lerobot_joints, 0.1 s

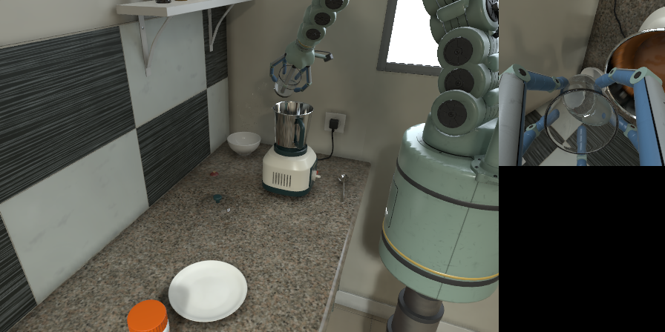R joints 30 9 -10 27 -33 3 -41, 541 -341 385, 41 -52 -75, 59 78 -21, 68, tips 0 -41 191, 38 -12 191, 23 32 191, -24 32 191, -38 -12 191. Torso joints 382. Camera 171 865 738, 34 -81 -48, -92 -39 0
{"j1.pos": 30.2, "j2.pos": 9.0, "j3.pos": -10.2, "j4.pos": 27.1, "j5.pos": -32.6, "j6.pos": 3.3, "j7.pos": -41.4, "grip.pos": 37, "thumb_x.pos": 0.0, "thumb_y.pos": -40.6, "thumb_z.pos": 191.4, "index_x.pos": 38.4, "index_y.pos": -12.5, "index_z.pos": 191.5, "middle_x.pos": 23.4, "middle_y.pos": 32.3, "middle_z.pos": 191.1, "ring_x.pos": -23.6, "ring_y.pos": 32.5, "ring_z.pos": 191.1, "little_x.pos": -38.3, "little_y.pos": -12.5, "little_z.pos": 191.4, "t1.pos": 382.2}

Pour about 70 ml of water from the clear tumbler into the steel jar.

{"j1.pos": 30.2, "j2.pos": 8.9, "j3.pos": -10.3, "j4.pos": 27.2, "j5.pos": -32.5, "j6.pos": 3.2, "j7.pos": -41.3, "grip.pos": 29, "thumb_x.pos": 0.0, "thumb_y.pos": -15.6, "thumb_z.pos": 184.5, "index_x.pos": 6.3, "index_y.pos": -2.5, "index_z.pos": 181.5, "middle_x.pos": 4.5, "middle_y.pos": 6.3, "middle_z.pos": 181.2, "ring_x.pos": -4.7, "ring_y.pos": 6.6, "ring_z.pos": 181.3, "little_x.pos": -6.4, "little_y.pos": -2.5, "little_z.pos": 181.4, "t1.pos": 382.2}
